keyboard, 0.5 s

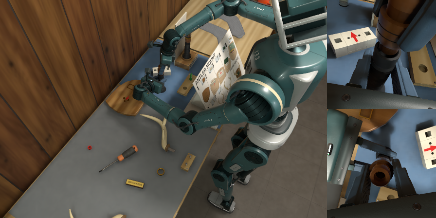R -27 1030 975, -25 97 -1, -2 0 100, 32. L -24 1104 980, 49 40 77, 85 0 -53, 30. Base. Camera 1187, -1 82 58, 100 1 0

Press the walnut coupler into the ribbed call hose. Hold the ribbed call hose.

R> a1 f24 w1 x32 L> x30
